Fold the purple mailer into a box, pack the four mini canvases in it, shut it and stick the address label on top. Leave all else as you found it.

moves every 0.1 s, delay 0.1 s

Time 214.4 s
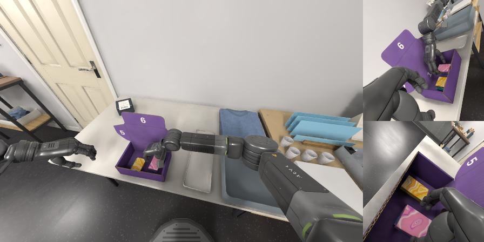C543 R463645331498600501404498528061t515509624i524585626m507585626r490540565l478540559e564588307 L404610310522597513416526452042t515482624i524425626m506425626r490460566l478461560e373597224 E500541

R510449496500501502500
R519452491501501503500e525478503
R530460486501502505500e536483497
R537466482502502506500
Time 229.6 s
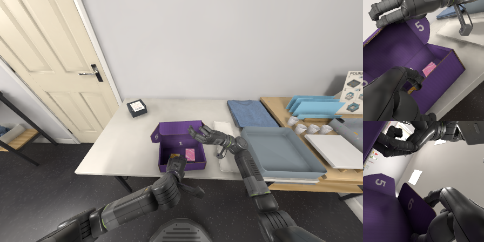C543 R514603350430480569441460429052t515513625i524580625m507580626r490540566l478539559e574629261 L498642316505597524479524405053t515487624i524420625m506419625r490460566l478460560e418628261 E500541

R499487502475500499500 L497479505500500499500e499494512
R499486503474500500500 L492459504499501497500i500499500e498491519
R499485503473501500500i500499500 L476457507497505492500
R500486503473500500500e527487505 L457468512494509485500
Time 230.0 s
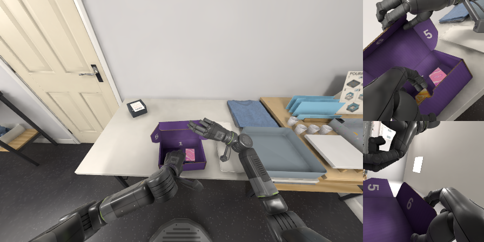C543 R514599351430507571441438448053t515513625i524582626m507580626r490540566l478539559e580627260 L496631318509597523478524405052t515487624i523421625m506419625r490460566l478460560e418626265 E500541

R511485502476500500500i500498500e532482505 L446477514493511481500i500499500
R526485502479500500500e536479502 L442480515492511480500
R536487501483500501500i499499500e534480499 L447483513493510481500
R541490501484500501500e531481496 L452484512493510482500
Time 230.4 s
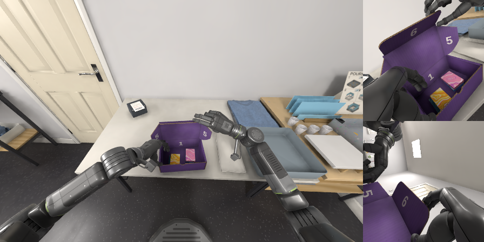C543 R522594352431531565441424472052t515513625i524580626m507580626r490540566l478539559e595620261 L475622324536593509469521407053t515487624i523420625m506419625r490460566l478460560e390612259 E500541

R536494501485499502500e525482497 L457485512494509484500
R525497503483499502500e519483500 L458485513494508484500e474464482
R513501505482499502500e514486503 L460487513494507484500e489487485
R508504506480499502500e512486506 L465488520494508484500e507514498
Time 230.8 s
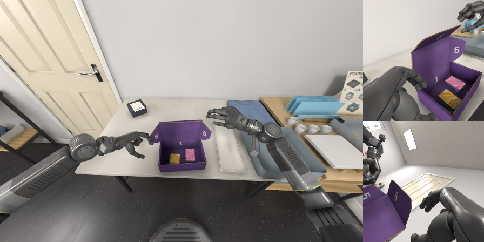C543 R534593352429544555443418491052t515513625i523580626m507580626r490540566l478539559e605612261 L457615329557582496463521410053t515487624i523420625m506419625r490460566l478460560e371592250 E500541

R507505507477499503500e512484508 L472487532493510481500e522529519
R506506508475499503500 L487488544493511480500
R505507509474499504500 L503491552494511482500
R505508509474499504500 L513494554495509485500
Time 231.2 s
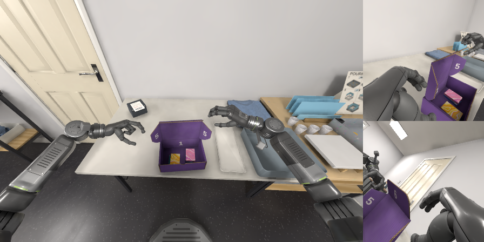C543 R537596355426556537446418519052t515513625i523580626m507580626r490540566l478539559e610605264 L448609343575563479456524413053t515487624i523420625m506419625r490460566l478460560e379600257 E500541

R505507508475498503500 L516494554495508486500
R504506507475498503500 L514495544496506489500
R503507506475499503500e502486513 L507497523497503494500
R503507506475499503500e501487514
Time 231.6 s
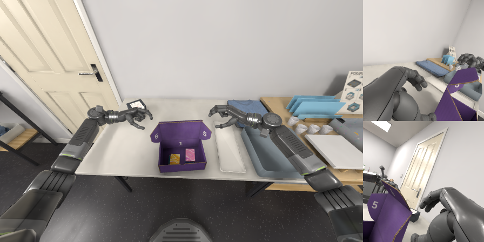C543 R538600357422562512450428548052t515513625i523580626m507580626r490540566l478539559e611600269 L454607362582546466451527417053t515487624i523420625m506419625r490460566l478460560e397602281 E500541

R503507506475499503500e498489515 L498500498
R502508507474499503500e494491516
R503508508474499503500e493491517
R504509508474498504500e492492517
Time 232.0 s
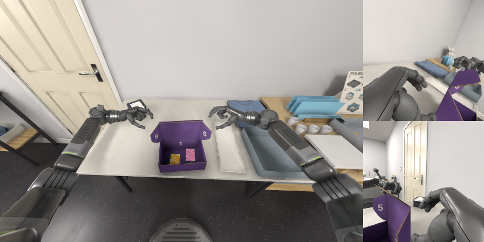C543 R539603360419558487452448571052t515513625i523580626m507580626r490540566l478539559e611595275 L454607363582545466451527417053t515487624i523420625m506419625r490460566l478460560e399602284 E500541

R504509507474499504500
R502507506478499503500
R501503503489499501500
hold
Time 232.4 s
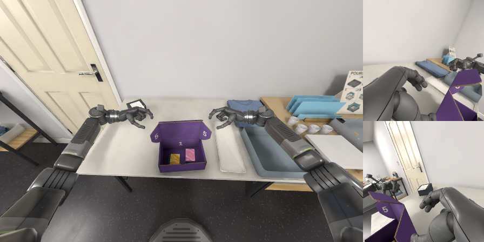C543 R541606362417545467452473584052t515513625i523580626m507580626r490540566l478539559e607592282 L454607363582546466451526417053t515487624i523420625m506419625r490460566l478460560e399602283 E500541

R500499498500500499500
R500499498
hold
hold
hold
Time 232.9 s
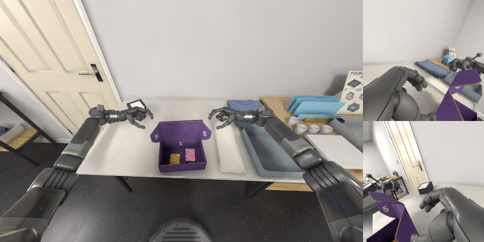C543 R541606362417546467452474584052t515513625i523580626m507580626r490540566l478539559e606592282 L454607363582546466451526417053t515487624i523420625m506419625r490460566l478460560e399602283 E500541

L500498498
hold
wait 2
R489503499500498500500 L511502492500498500500
R477506498500495500500 L521505485500495500500
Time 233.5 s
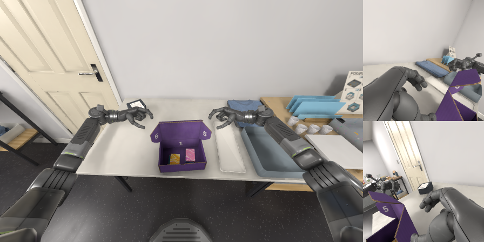C543 R541606362417546467452473584052t515513625i523580626m507580626r490540566l478539559e607592282 L454607362582546466451526417053t515487624i523420625m506419625r490460566l478460560e399602283 E500541

R472506495500495500500 L525507482500495500500
R475503492500496500500 L524505484500496500500
R477502490 L524502485500497500500e498508488
R479501489 L524500487e499505492
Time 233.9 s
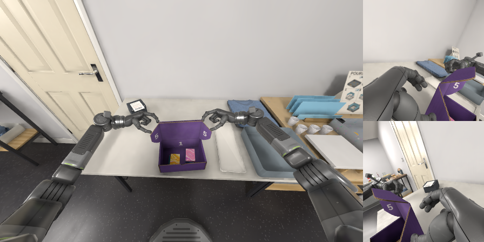C543 R531609360420546462447474580052t515513625i523580626m507580626r490540566l478539559e602594285 L464609356584546472457526414053t515487624i523420625m506419625r490460566l478460560e398608275 E500541

R478500489501500500500 L524499490501500499500e503505497
R480499491502500500500 L522499494t500499501
R487499494 L514499497501500500500
hold
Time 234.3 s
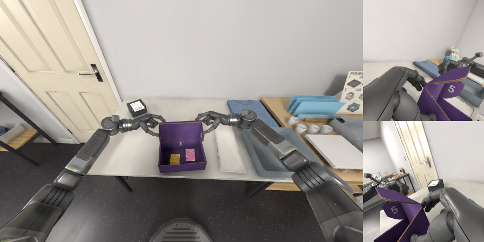C543 R522610356420546462446473580053t515513625i523580626m507580626r490540566l478539559e601596284 L473610353585546473458527414053t514488624i523420625m506419625r490460566l478460560e398610273 E500541

Rt501501500 Lt501498500
hold
R500499497501500501500 L500500497502500500500
R500501489510500501500t501502500 L501502489510500501500
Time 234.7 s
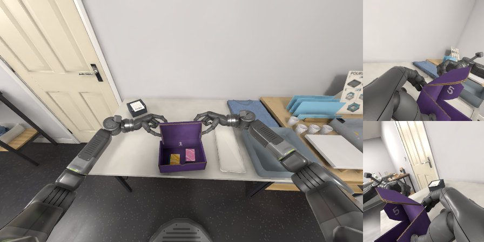C543 R521610356420546462446472579053t514513624i523580626m507580626r490540566l478539559e601597284 L475610353585546473458528414053t514487625i523420625m506419625r490460566l478460560e399610273 E500541

R501504480519500501500e511510480 L502504480519500501500t501498500
R502506476523500502500t501501500 L502505476523500501500
R502507476524500502500 L502507475524500501500
R502511477524500502500 L502510477524500502500
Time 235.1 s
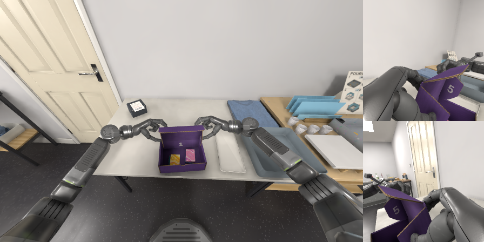C543 R521612349419553475447451569052t516514624i523581626m507580626r490540566l478539559e605601277 L475612345584553487457549424051t515486624i523420625m506419625r490460566l478460560e398615266 E500541

R502513478523500502500 L501512479523500502500
R502514480523500502500 L500514480523500501500t500501500
R503516481524500502500i501498499 L500516480524500501500
R504518482524500502500e494519476 L499517481524500502500
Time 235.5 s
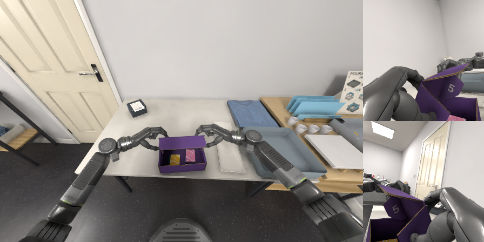C543 R522618341418557495448429548052t516514624i523582626m507580626r490540566l478539559e606609265 L475618338582556506456571445052t516486624i523419625m506419625r490460566l478460560e400622253 E500541

R504517484522500502500e493516478 L498517484522500502500i501502500
R502511490513500501500t499500500e494510487 L498510491514500501500
R500504497505499501500i500498500e497504496 L499504497
Ri499498500 Lt499500500
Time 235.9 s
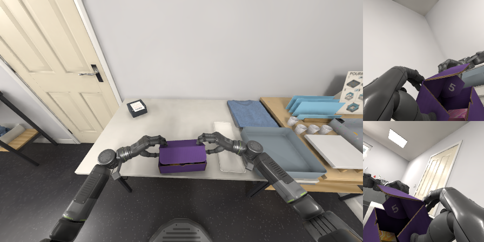C543 R524623336417554509450418528052t515514624i524581625m507580626r490540566l478539559e603616257 L474623333581555521454582465053t515487624i524419625m506419625r490460566l478460560e406627243 E500541

hold
Rt499500499i499498500
Li499502501
hold
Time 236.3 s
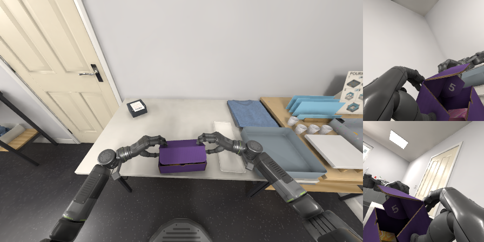C543 R524623336416554509450418528052t515513624i523580625m507580626r490540566l478539559e603616257 L474623333581555521454582465053t515487624i524419625m506419625r490460566l478460560e406627243 E500541

R499501501 L501500501i499502500
hold
R499500501t500501501
Ri500498501 Lt500499500
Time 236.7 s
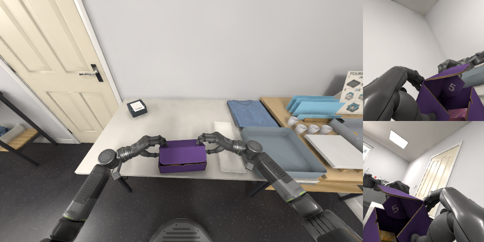C543 R524623336416554509450418528053t515513624i523580625m507580626r490540566l478539559e603616257 L474623333581555521454581465053t515487624i524420626m506419625r490460566l478460560e406628243 E500541

hold
hold
Rt499502500
Rt499500500i501501500m500501500 L497497502498500505500t500505500i500494500m500495500
L492491506494498515500t499512500i500487500m500489500
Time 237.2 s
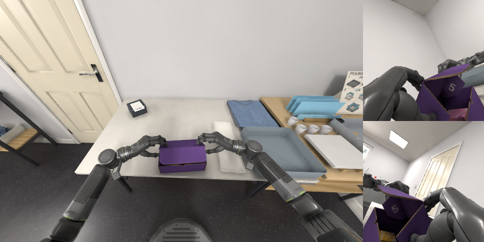C543 R524623337416554509450418528052t515513624i523579626m507580626r490540566l478539559e603616257 L474623333581555521454581465053t515487624i524420626m506419625r490460566l478460560e406627243 E500541

L492488510491496523500t499517499i500484499m500487500
Ri500500499 L498490512490496525500t500511500i500490500
Rt500499500i500500499 L504494513489496525500t501504500i500497500
L509497514490496525500t501499500
